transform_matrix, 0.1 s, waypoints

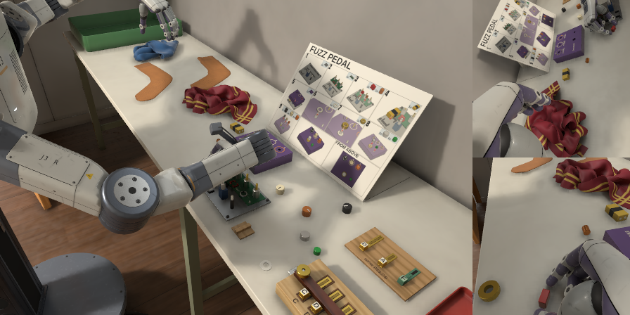R 541 -56 16, -58 14 -80, 24 97 0, 18, tips 15 23 124, 15 68 126, 7 44 66, -10 41 59, -22 40 53. L 460 380 262, 0 0 -100, -71 71 0, 96, tips 15 12 123, 21 -106 124, 4 -106 125, -13 -107 122, -28 -104 102. Base. Camera 427 -817 627, 20 78 -60, 97 -24 1
right matrix: -0.777 0.240 -0.581 0.541 0.192 0.971 0.144 -0.056 0.599 0.000 -0.801 0.016; gripper: 0.018; thumb: 0.015 0.023 0.124; index: 0.015 0.068 0.126; middle: 0.007 0.044 0.066; ring: -0.010 0.041 0.059; little: -0.022 0.040 0.053
left matrix: -0.705 -0.709 0.002 0.460 -0.709 0.705 -0.002 0.380 -0.001 -0.003 -1.000 0.262; gripper: 0.096; thumb: 0.015 0.012 0.123; index: 0.021 -0.106 0.124; middle: 0.004 -0.106 0.125; ring: -0.013 -0.107 0.122; little: -0.028 -0.104 0.102
base: 0.000 0.000 0.000

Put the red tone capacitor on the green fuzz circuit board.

right matrix: -0.792 0.240 -0.561 0.541 0.196 0.971 0.139 -0.055 0.578 0.001 -0.816 0.017; index: 0.015 0.069 0.126; middle: 0.006 0.044 0.072; ring: -0.010 0.040 0.064; little: -0.021 0.040 0.057
left matrix: -0.705 -0.709 0.003 0.460 -0.709 0.705 -0.001 0.379 -0.001 -0.003 -1.000 0.262
base: -0.001 0.000 0.000
